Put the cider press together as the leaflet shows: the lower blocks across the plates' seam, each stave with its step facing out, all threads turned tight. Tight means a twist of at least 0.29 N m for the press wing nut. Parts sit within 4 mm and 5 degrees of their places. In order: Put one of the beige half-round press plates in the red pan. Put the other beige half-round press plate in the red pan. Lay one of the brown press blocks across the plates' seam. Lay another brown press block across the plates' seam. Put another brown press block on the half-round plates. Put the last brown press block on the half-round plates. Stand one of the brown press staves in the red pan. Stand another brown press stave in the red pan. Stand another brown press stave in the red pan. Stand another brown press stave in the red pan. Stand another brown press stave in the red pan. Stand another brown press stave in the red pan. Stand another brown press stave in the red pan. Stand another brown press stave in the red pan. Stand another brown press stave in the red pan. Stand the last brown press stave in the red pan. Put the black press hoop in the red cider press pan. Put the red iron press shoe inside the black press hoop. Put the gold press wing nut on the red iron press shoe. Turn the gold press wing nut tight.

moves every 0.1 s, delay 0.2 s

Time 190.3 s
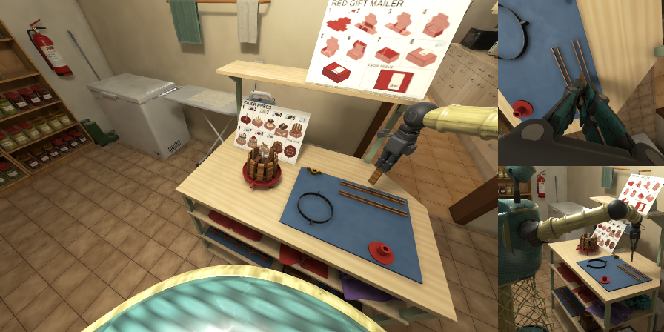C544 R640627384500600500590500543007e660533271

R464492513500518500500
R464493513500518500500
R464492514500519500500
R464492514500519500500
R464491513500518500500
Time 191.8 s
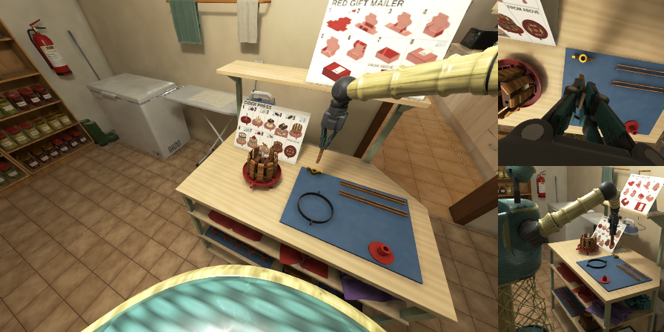C544 R580614407499600500580501441007e623514303

R464492513500518500500
R465493513500519500500
R465493514501519500500
R464492514501518500500
R464491513501518500500
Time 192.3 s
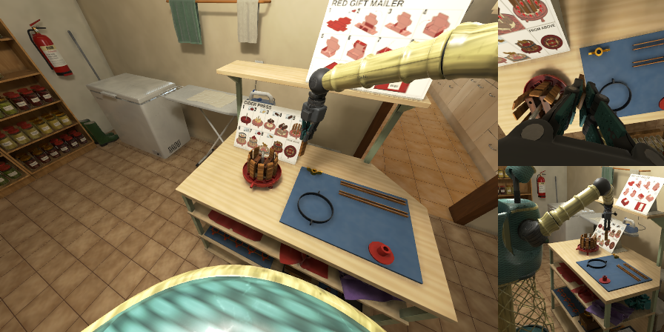C544 R560610414499600500555501416007e606510311

R464492513501518500500
R464492513500518500500
R464492514500519500500
R464493514501519500500
R464495513501518500500e470504511
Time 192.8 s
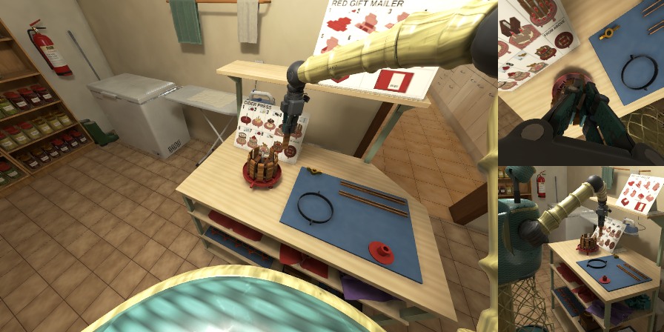C544 R540606421499600501522501403007e588508318

R466503512501517500500e477512513
R469514511501516500500
R478529509500512500500
R486540505500507501500e499527516
R494546501501503501500e509529514
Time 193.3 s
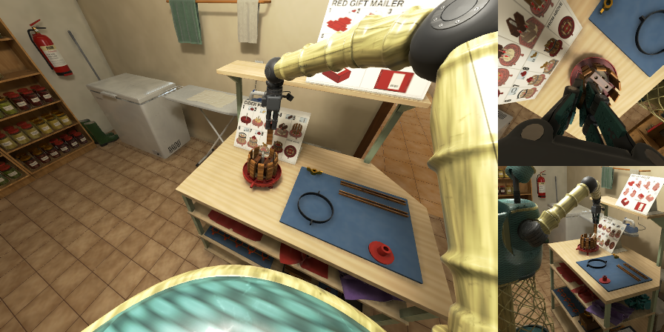C544 R523605428500600502491502400007e572512325

R501546500
R501537499
R499524499
R499511499
hold
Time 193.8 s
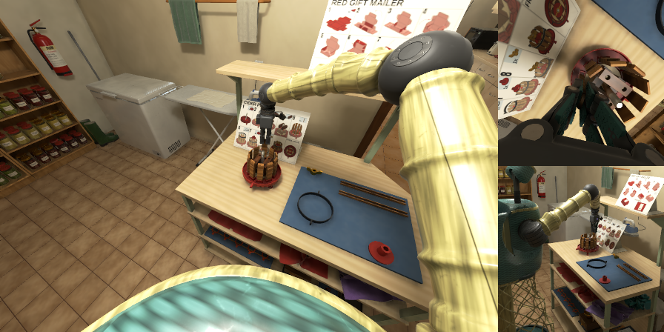C544 R518629430499600502481502402007e572525332

hold
hold
hold
hold
hold
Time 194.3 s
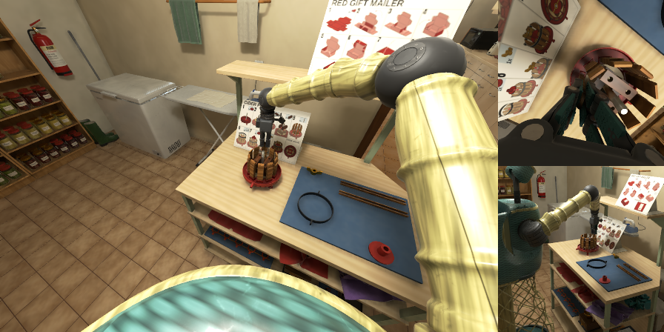C544 R518632430499600502481502402007e572526333

R501499500
hold
R500500500
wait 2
R500501499
R500503499
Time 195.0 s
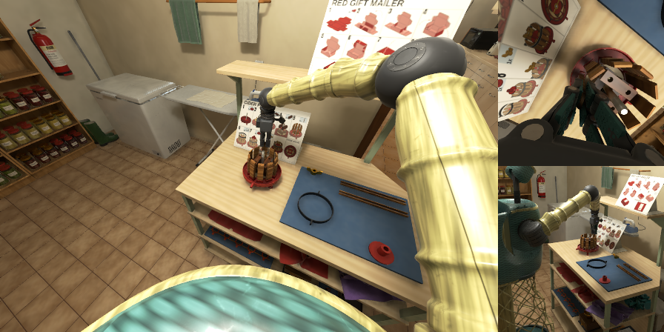C544 R518632430499600502482502402007e572526333

R500505498
R499505498
R500505499
R500505500
R500505500
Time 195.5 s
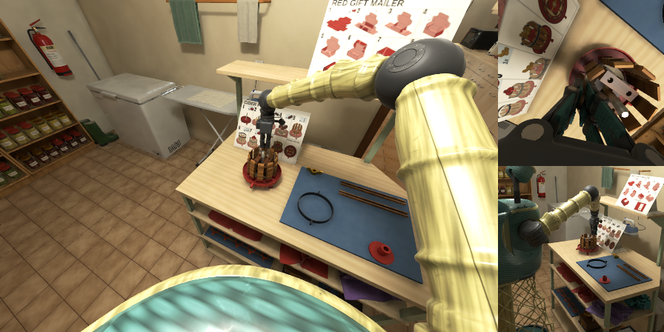C544 R518634429499600502481502402007e572527333

R500505500
R500506499
R500506499
R500505500
R500505500
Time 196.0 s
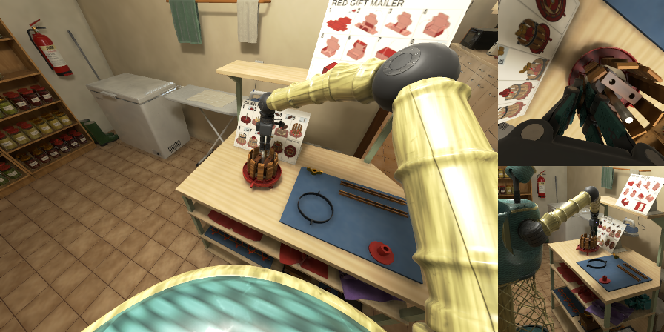C544 R518637429499600502481502402007e572528333

hold
R500501500
hold
hold
R500501500500500500510
R500501500500500500508
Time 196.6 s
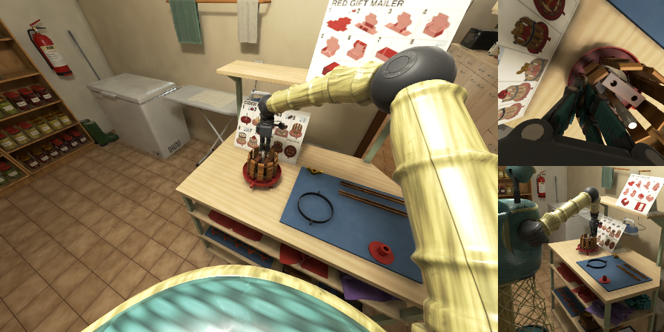C544 R518639429499600502481502402007e572530334

hold
hold
R499496500
R499486500
R501476498
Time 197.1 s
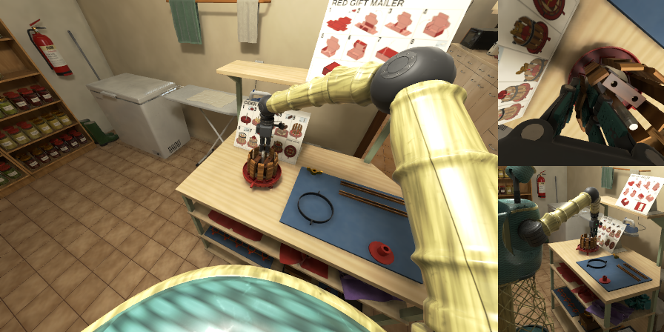C544 R518639429499600502481502402016e572530334

R506473494500498500500
R513476488499497500509
R523485478499495500500
R532494470500493500500
R537501464500491500500
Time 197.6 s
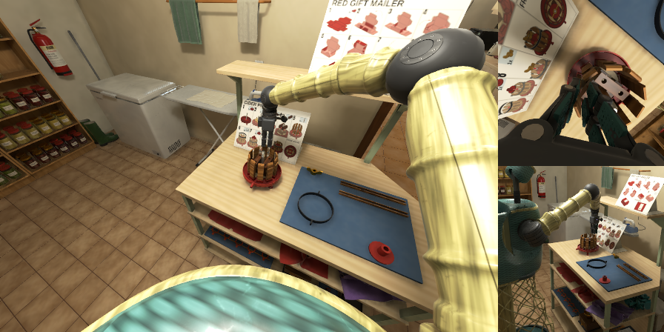C544 R521628427499600502484502401019e576522330

R538505463499491500500
R538510463499491500500
R537512464499491500500
R537514463499491500500e533492479
R537516464499491500500
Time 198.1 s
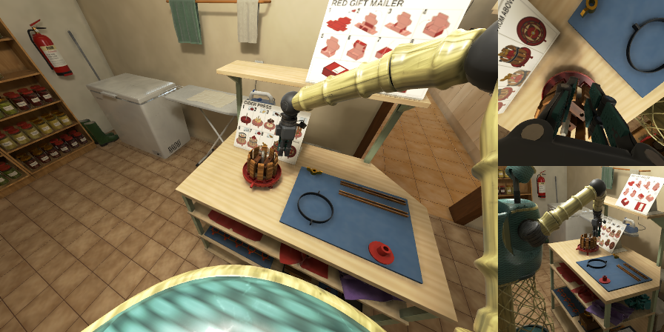C544 R538628410499600503498503400025e596513318

R536520466499492499500
R533526468499493499500
R530532471499493500500
R525537474499494500500
R519542481499496500500
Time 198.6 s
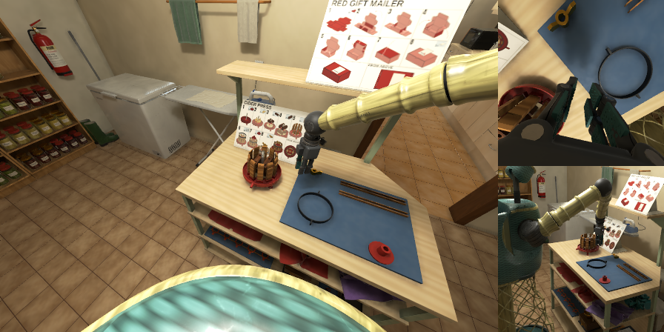C544 R559638391500600502514502401025e614511308

R512541489500497500500
R505534495
R501522498
R499510499
hold
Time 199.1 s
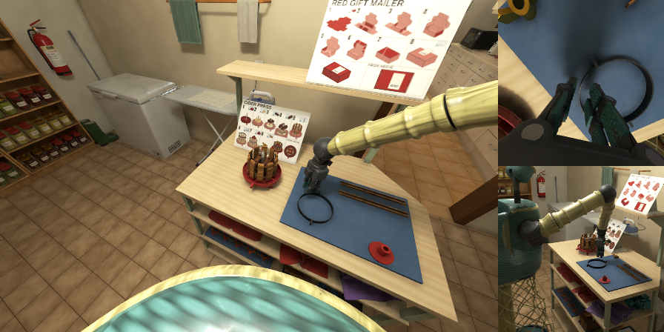C544 R570661380499600501523502403025e620520309

hold
R500505500500500499500
R500511500
R499513500
R499511500
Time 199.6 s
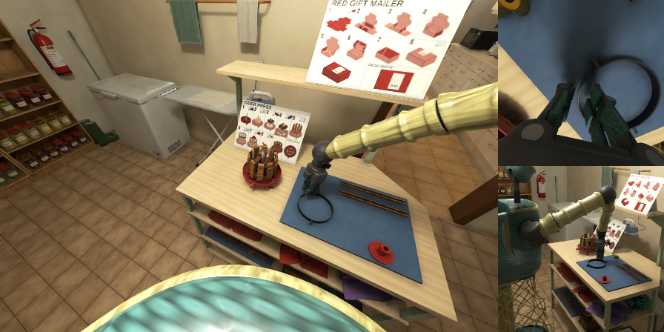C544 R570664380500600502523502403025e619522311

R500506499
hold
hold
R500499500500500500476
hold
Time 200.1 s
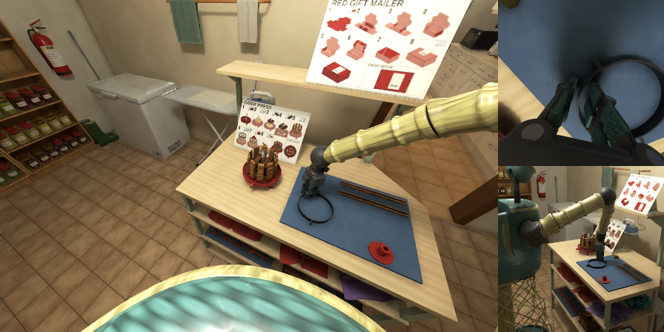C544 R570669380500600501523501403025e618525313

hold
R499500500
hold
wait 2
R499488501500499500500
R497474502500498500500
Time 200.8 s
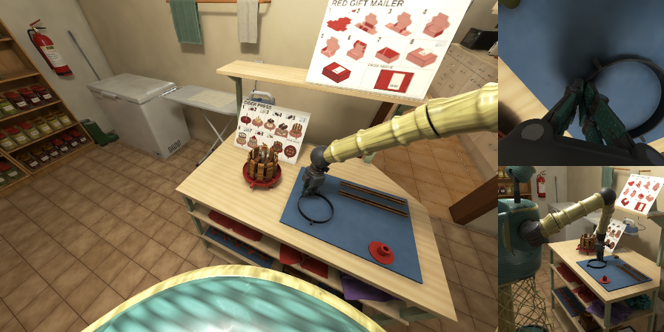C544 R570669380500600501523501403006e618525313

R490461504500494500500
R482455506500489500500
R474457510500485500500
R470465512500483500500
R469471513500482501500
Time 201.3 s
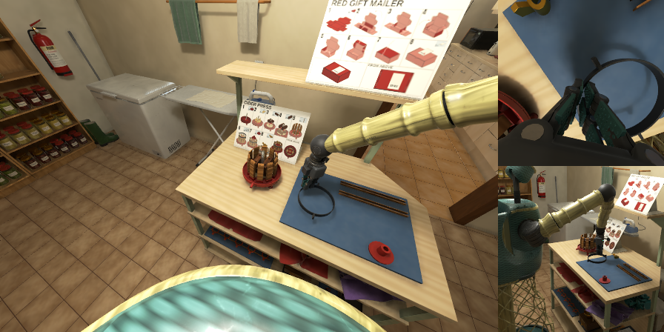C544 R566657381500600503530502405007e619517308

R469475513500481501500
R469478513501481501500
R469481512501482501500
R469482512500482501500
R469483513500481501500
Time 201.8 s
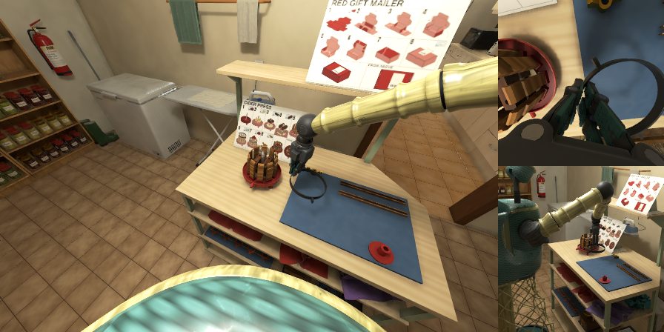C544 R550639388498600503561504421007e615515310

R469484513501481501500
R469484512501482501500
R469483512501482501500
R469483512500482501500
R469484513500482501500
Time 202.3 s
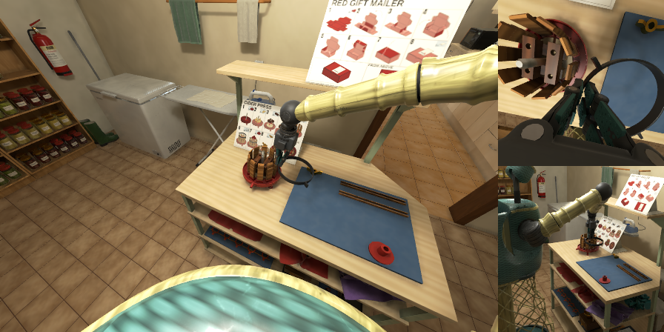C544 R533630395495600504585506447007e609518315

R469486512500481502500
R469486512500481502500
R469486512501482501500
R469488512501482501500
R469490512500482501500
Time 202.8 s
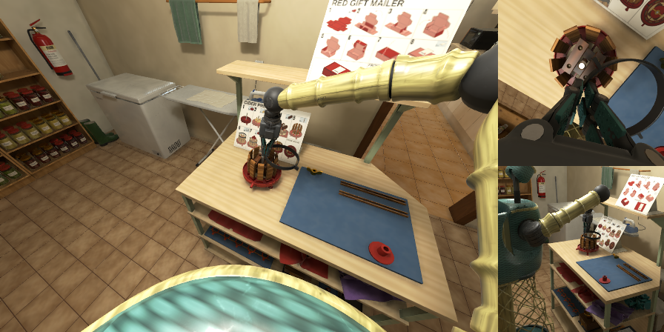C544 R514621402491600501598509484007e601523322

R472496511500484501500
R476503510500486501500
R485510505500491500500
R495514501
R499509500501499500500
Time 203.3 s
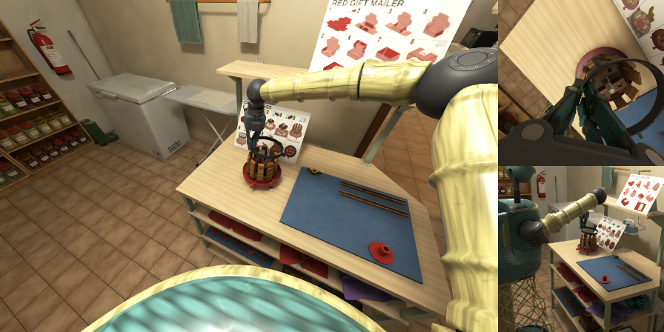C544 R499618408489599498598511517007e590530330

hold
hold
hold
R500501499500501499500
R501503499500501498500
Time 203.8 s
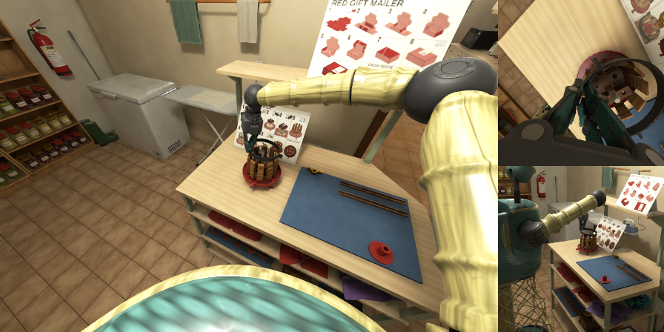C544 R497622409489599499597511520007e589533331

R500505500500501498500
R499505500501501498500
R500505500
R500504499
R500504499
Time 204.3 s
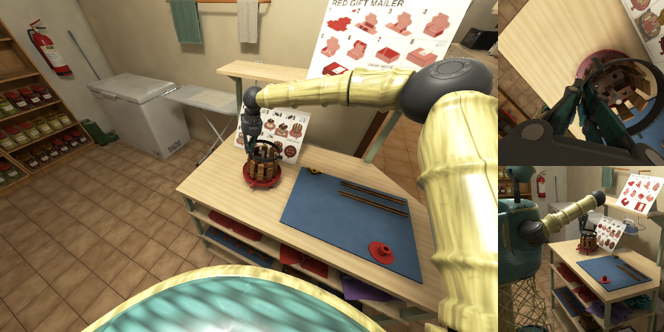C544 R497624409491600499598509519007e588533332

R500504500
R500504500
R500504500
R500505500
R500505500
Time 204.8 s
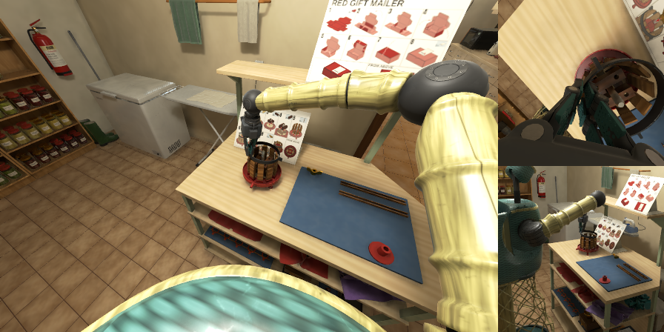C544 R497627409491600499598509518007e588534332

R500504500
R500504499
R500505499
R500505500
R500504500
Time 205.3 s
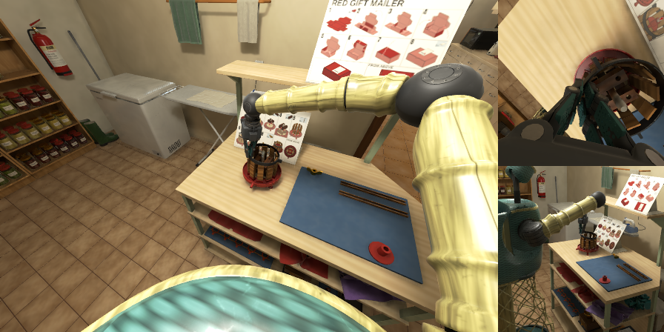C544 R497630409491600499598509518007e588536333

hold
hold
hold
R500499500500500500510
hold
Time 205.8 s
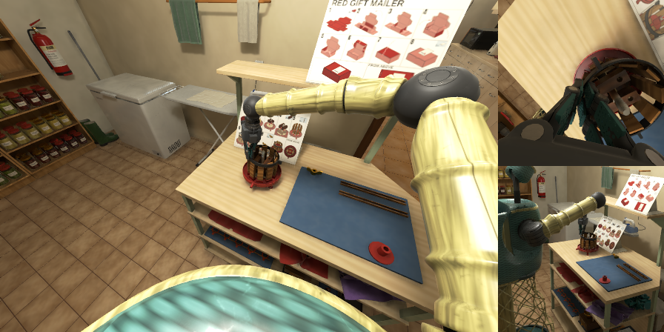C544 R497632409491600499598509518007e587537333

hold
hold
hold
hold
hold
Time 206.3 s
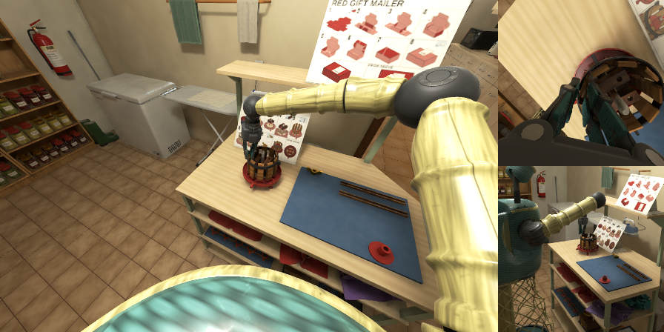C544 R497632409491600499598509518017e587537333

R500498499
R500489499
R503480497
R513478490
R523481482500499499533
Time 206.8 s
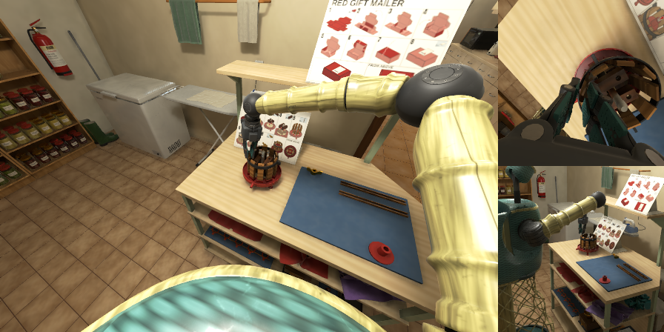C544 R497629408491600499598509518017e588536332

R534489475
R540497470500498499500e538484477
R542503467
R543506466499498499500
R543509467499498499500
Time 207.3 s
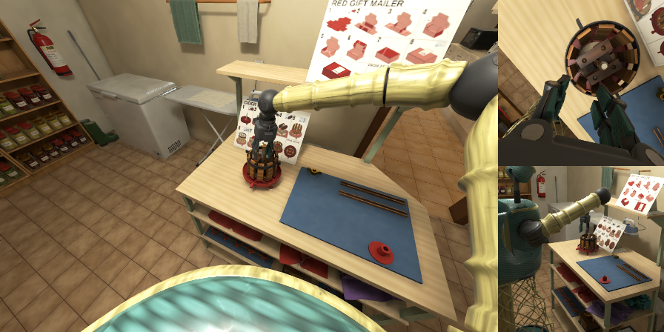C544 R514623396492600500598508521050e602527323

R543510467499498499500
R543510467
R542510467500498499500
R542511467
R542511467499498499500
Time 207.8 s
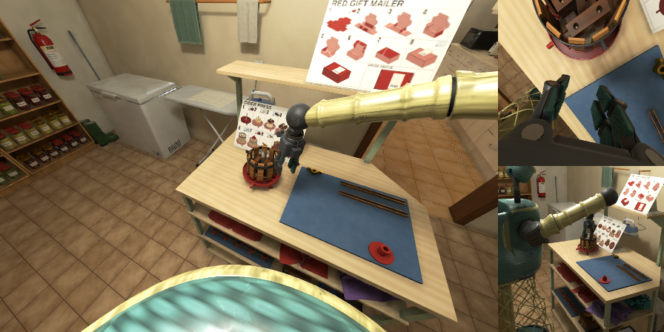C544 R538628378493600500597507524050e624524308

R542510467499498498500
R542510468
R542510468500498499500
R542510468500498499500
R543510467499498499500
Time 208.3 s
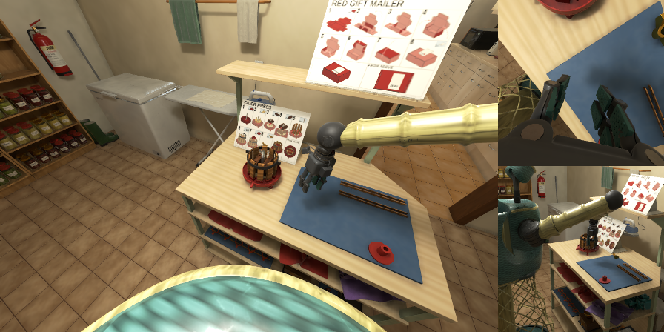C544 R561634360495600500596505527050e644525290

R542510467499498499500
R541510468500498498500
R541510468e527513455
R542510468500499499500e526516452
R543511468500498499500e524517449
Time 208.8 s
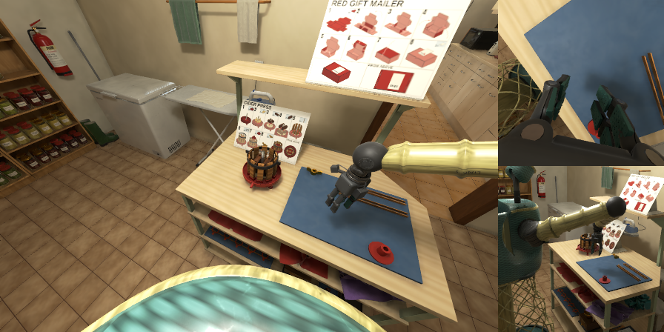C544 R583639344497600501595503530050e660529267

R542511467500498498500e521518449
R541511468e519520448
R540512469500498499500e516523448
R540516469499498498500e515526448
R537520472499499498500e511526455
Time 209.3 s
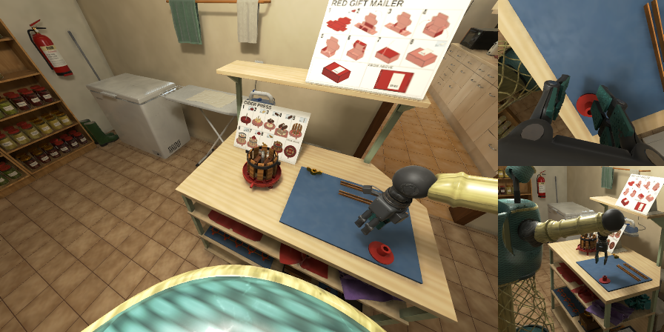C544 R608646324498600501594501533050e674539238

R531522476500499499500
R519521486500499499500
R508518495
R502511500
hold
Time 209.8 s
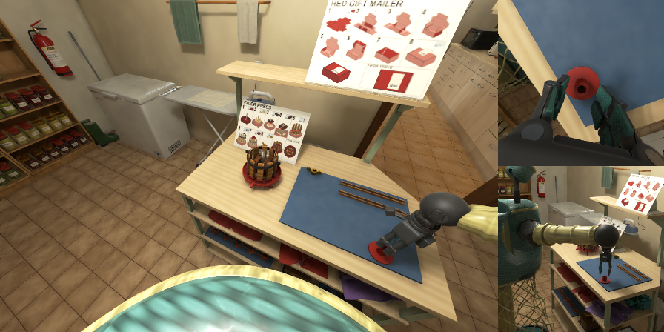C544 R624657312499600502593500536050e679553215

hold
hold
R499508500
R499516500
R499518500
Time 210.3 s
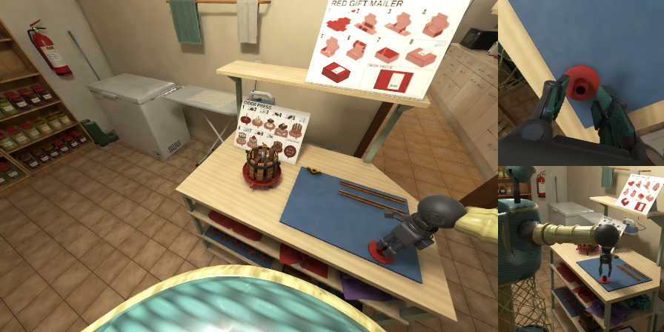C544 R625659312500600501593500536050e679553216

R500516500
R500509500
hold
hold
R499499500500500500460
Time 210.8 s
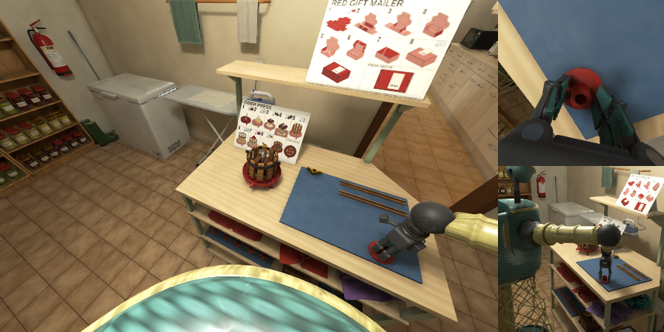C544 R624667312500600501593500536050e679554220

R499500500500500500460
R499500500500500500460
R500500500500500500466
hold
hold
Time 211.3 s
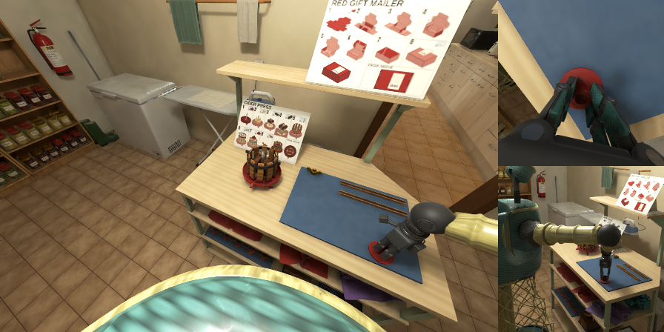C544 R625667312500600501593500536028e679554220

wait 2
R498490502
R494480505
R484473513
R475471523
R468473530
R464477532500501500500e486476549
